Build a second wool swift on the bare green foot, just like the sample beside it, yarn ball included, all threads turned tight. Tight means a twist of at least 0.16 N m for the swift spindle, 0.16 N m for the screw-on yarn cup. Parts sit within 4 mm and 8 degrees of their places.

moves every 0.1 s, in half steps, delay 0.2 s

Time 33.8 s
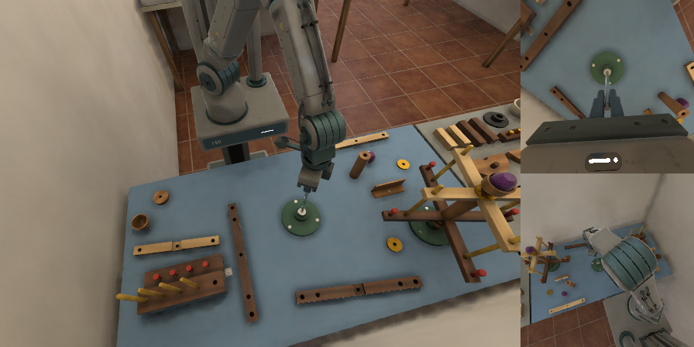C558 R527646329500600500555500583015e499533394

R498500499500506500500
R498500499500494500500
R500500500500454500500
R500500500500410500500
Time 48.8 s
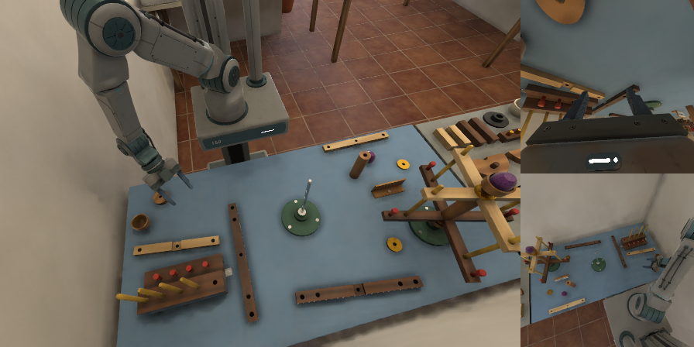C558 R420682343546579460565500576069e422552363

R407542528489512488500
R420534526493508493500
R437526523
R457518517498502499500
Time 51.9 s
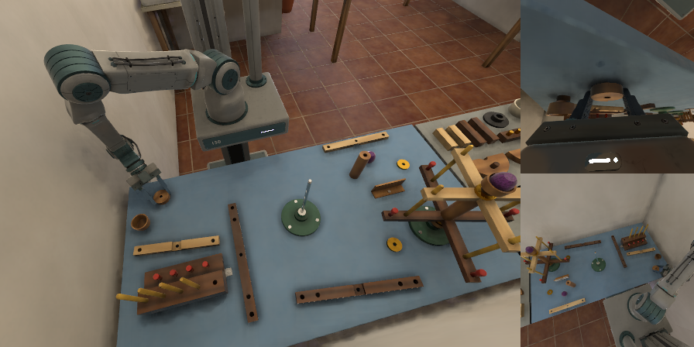C558 R398698350549571449572500569054e397574364

R598446479500472500500
R603444479501470498500
R603444479501472498500
R603444482500472500500
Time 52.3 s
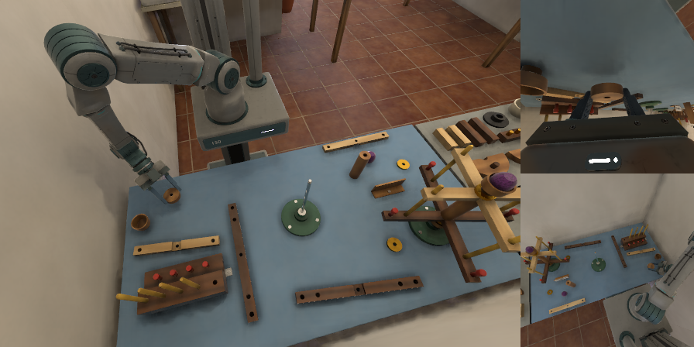C558 R417686345556571458559501580054e413559361

R603444482500472500500
R601444481500472500500
R601444481500470500500
R601444481500470500500
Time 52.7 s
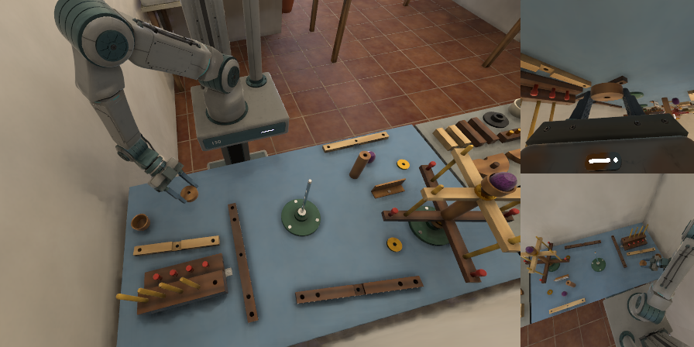C558 R435676342563571468545500589054e425550362

R603444482500472500500
R602446484501472498500
R602446484499472497500
R600444482498472499500
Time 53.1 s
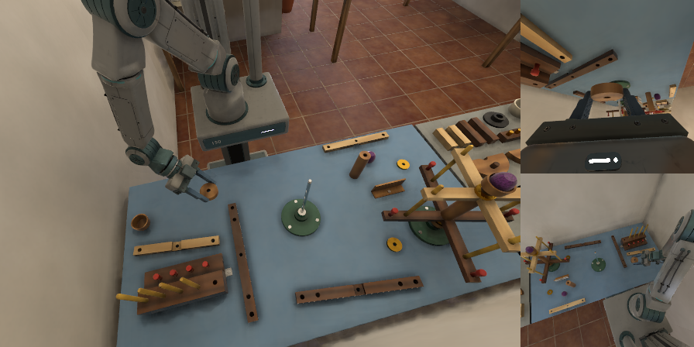C558 R455665338567572482526500597054e441540367

R600444482500472500500
R600444482500472500500
R600444482501472498500
R598444483498472499500
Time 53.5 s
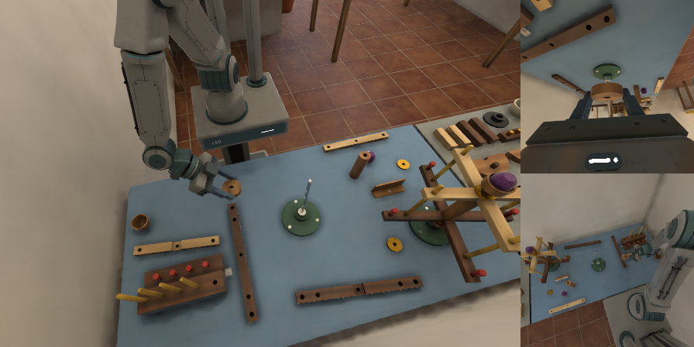C558 R475654335570571495507500600054e453534374

R598444483498472499500
R596446482500474500500
R590448483501478498500
R576456486500486500500
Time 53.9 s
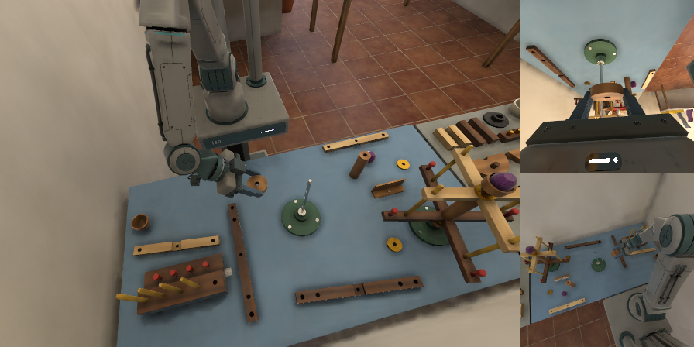C558 R498642331569571511484501599054e463530379

R561466488
R547474488
R535482490
R521490494
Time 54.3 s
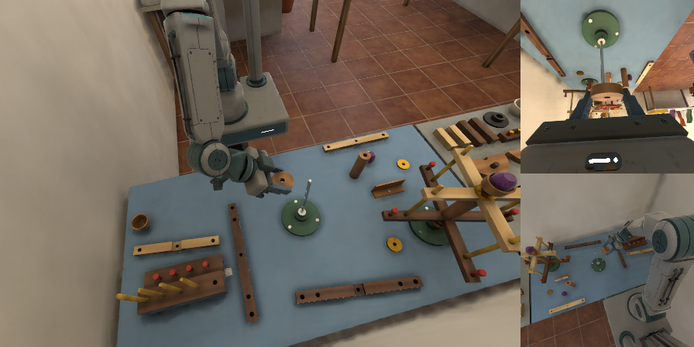C558 R512634328568572517476500597054e466530381

R508496498
hold
hold
hold
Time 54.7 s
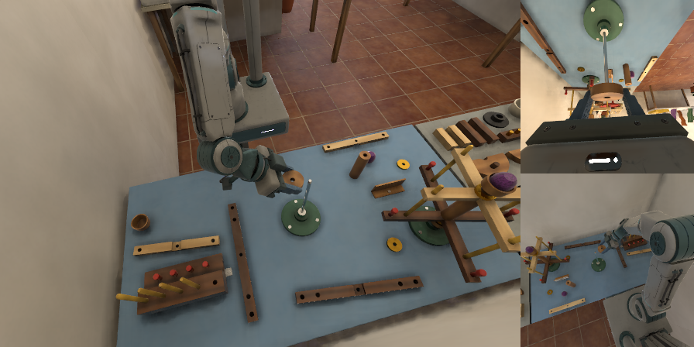C558 R516632327568571517476500597054e468530381

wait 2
R518502505
R538504508501500498500
R552504513
R553506511
R541510510498500499500
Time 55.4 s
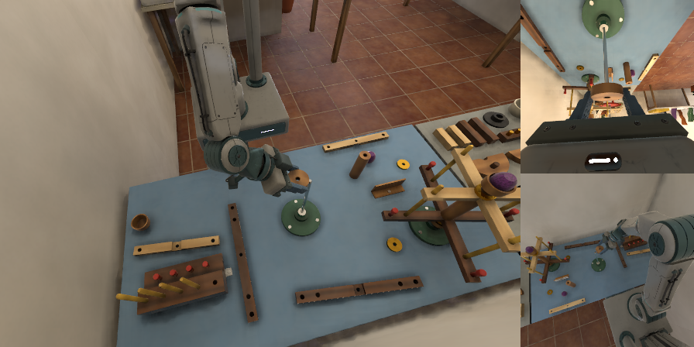C558 R523632328568571517476500597054e469530381

R527518506
R511520502
R503518499
R500510500
